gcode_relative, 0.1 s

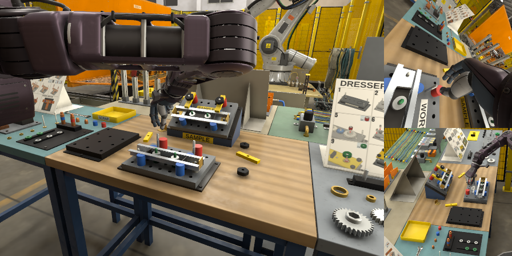R 420 -185 118, 6 5 -100, 46 88 7, 16, tips 12 25 104, 20 53 105, 5 54 105, -8 34 55, -18 33 50. Base. Camera -190 -552 366, 87 36 -34, 39 -92 2

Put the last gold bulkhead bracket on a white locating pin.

G91 G1 X16.9 Y8.5 Z-2.5 A-0.7 B-0.4 C-6.2 S15.8
